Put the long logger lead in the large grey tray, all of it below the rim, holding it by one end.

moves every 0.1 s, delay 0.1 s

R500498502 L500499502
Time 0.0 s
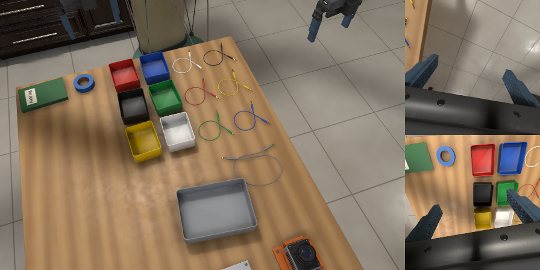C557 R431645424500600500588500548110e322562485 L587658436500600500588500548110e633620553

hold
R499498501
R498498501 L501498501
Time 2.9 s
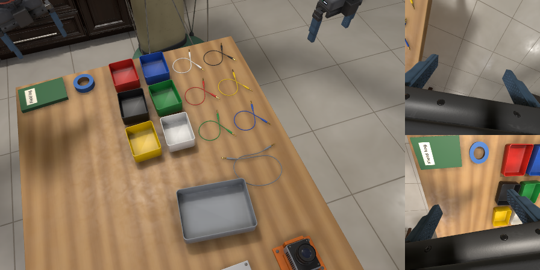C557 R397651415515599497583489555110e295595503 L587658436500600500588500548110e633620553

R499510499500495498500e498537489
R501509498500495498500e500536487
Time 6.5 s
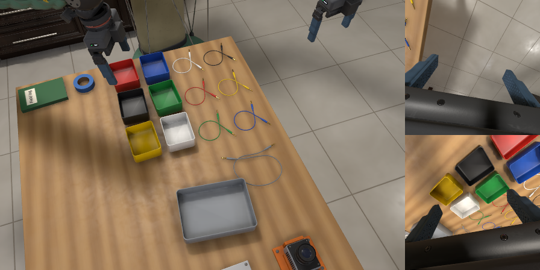C557 R447657403515599496513502599110e327632459 L587658436500600500588500548110e633619553

R502497501
R501497502499500500500
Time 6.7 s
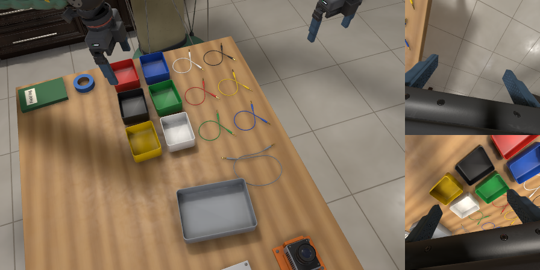C557 R447657403514599496513502599110e328632458 L587658436500600500588500548110e633620553

hold
hold
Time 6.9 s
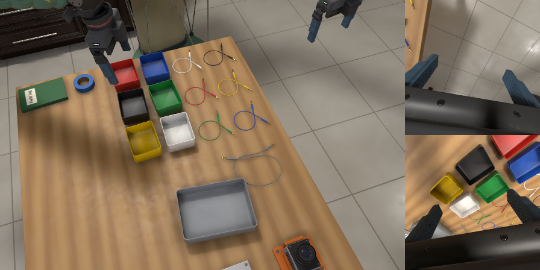C557 R447657403514599495513503599110e328632458 L587658436500600500588500548110e633620553

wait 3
R501497502
hold
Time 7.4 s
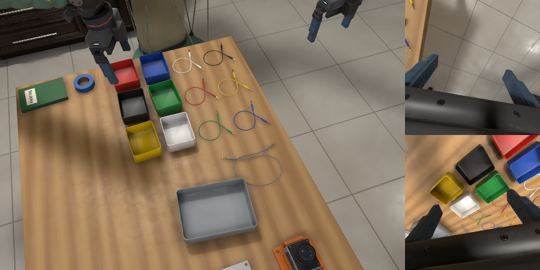C557 R447657403514599495513503599110e328632458 L587658436500600500588500548110e633620553

hold
R502498501500500500495
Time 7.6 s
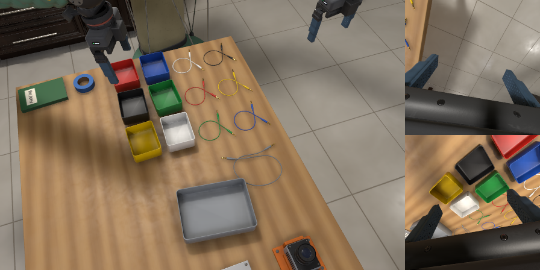C557 R448656403514599495513503599110e328632458 L587658436500600500588500548110e633620553

R510499497500499501500
R519500491500499501485
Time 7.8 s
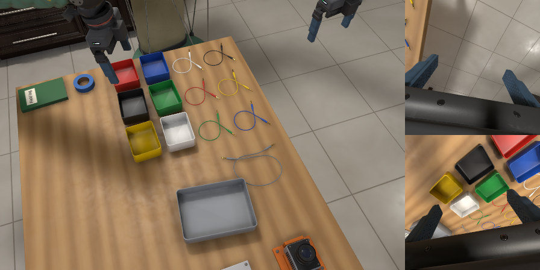C557 R448656403514599495513503599106e328632458 L587658436500600500588500548110e633620553

R531501484500499502500e536504475
R539502479501499502490e545504471 L501499501
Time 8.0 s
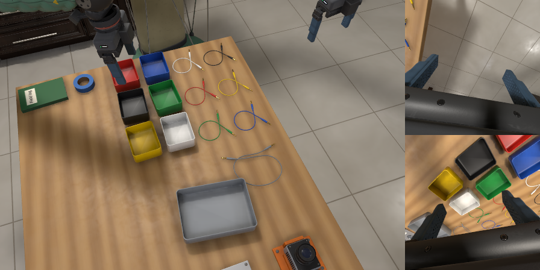C557 R453657400513599496512503599095e333632455 L587658436500600500588500548110e633620553

R541503477501499502500e549503471
R542505477500499502490
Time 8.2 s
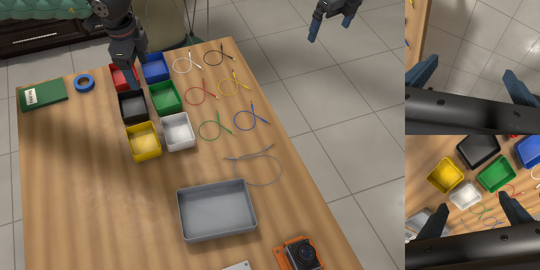C557 R462658395512599497511502599085e341632449 L587658436500600500588500548110e633619553

R542505478499499502500
R541505478500499502490
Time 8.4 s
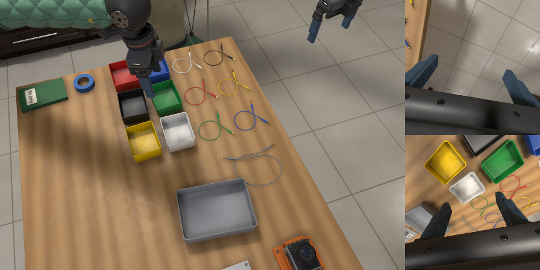C557 R471659390510599498510501599075e351633444 L587659436500600500588500548110e633620553

R540508478500499502500 L499498502
R540511478500498502490
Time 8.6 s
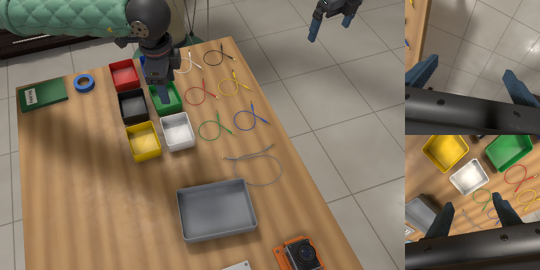C557 R478661386509600498509501600065e361634439 L587658436500600500588500548110e633620553

R539512478500498502500e553502484
R540514479499499502490
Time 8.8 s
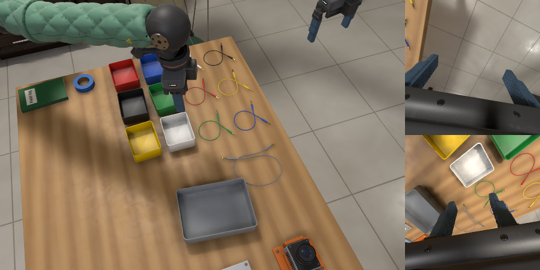C557 R489664379507600499507500600055e371635436 L587658436500600500588500548110e633620553

R538516479499499502500
R538520480500499502495
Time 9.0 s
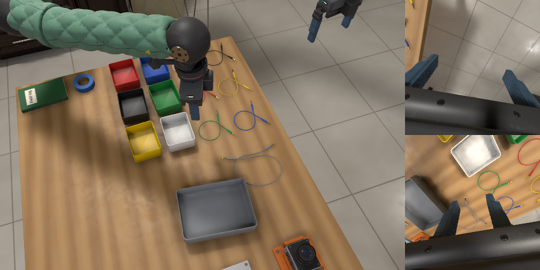C557 R498668374505600499507501600045e381634433 L587658436500600500588500548110e633619553

R535523481500499502500
R532527482499499502500
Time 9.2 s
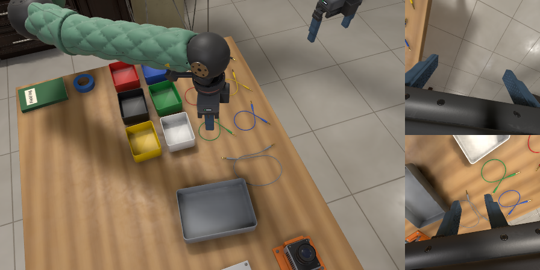C557 R506673370503600500506500600040e392636431 L587658436500600500588500548110e633619553

R527530485499499502500
R523531488500499502500e543511499
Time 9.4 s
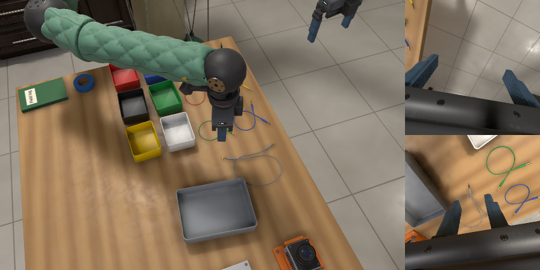C557 R513679366502600500505500600040e401638430 L587659436500600500588500548110e633619553

R516526492500499501500
R509517495
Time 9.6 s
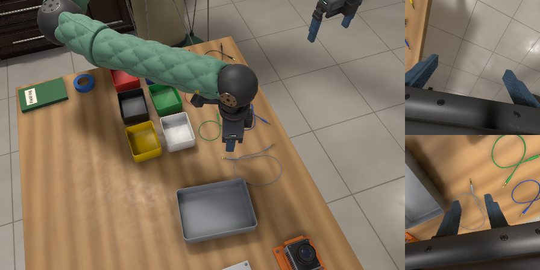C557 R518687363500600501504499600040e408640430 L587659436500600500588500548110e633619553

R502507499499500500500
R500501501
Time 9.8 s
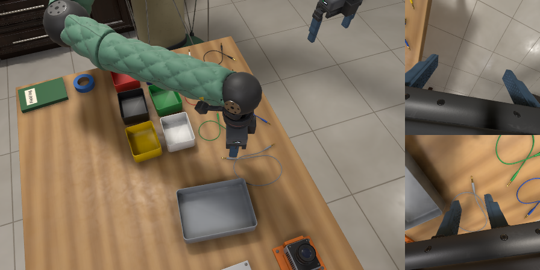C557 R519690362500600501504499600040e411641430 L587658436500600500588500548110e633619553

hold
hold
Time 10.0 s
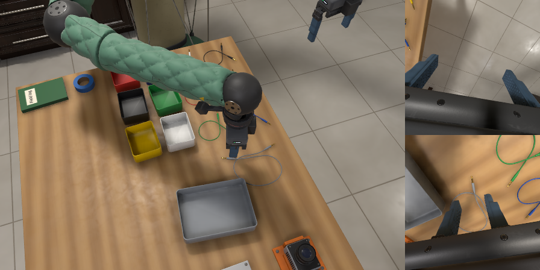C557 R519690362500600500504500600040e411641430 L587658436500600500588500548110e634619553

L500499501
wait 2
R499498501
hold
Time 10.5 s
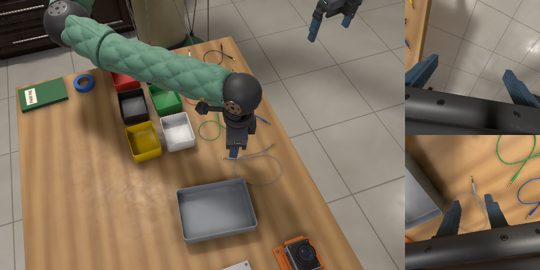C557 R519690362500600500504500600040e411642430 L587658436500600500588500548110e633619553

hold
hold
